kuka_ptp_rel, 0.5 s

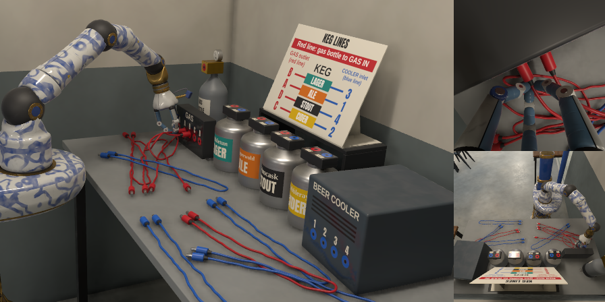R joints -28 54 8 66 -28 56 -169, 623 272 824, 25 -17 -95, -80 -60 -10, 4, tips 0 -7 146, 11 11 147, -7 4 146. Torso joints 465. Base. Camera -202 -1610 1478, 46 82 -33, 88 -47 6

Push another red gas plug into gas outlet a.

PTP_REL {A1 -0.07, A2 -0.04, A3 0.01, A4 -0.07, A5 -0.01, A6 0.12, A7 0.04}
GRIP(26.2)
SET_thumb({thumb_x 0.0, thumb_y -15.3, thumb_z 0.8})
SET_index({index_x 6.6, index_y 4.0, index_z 1.0})
SET_middle({middle_x -8.3, middle_y 4.9, middle_z 1.6})
SET_base({forward -0.3, left -0.1, turn_left 0.02})
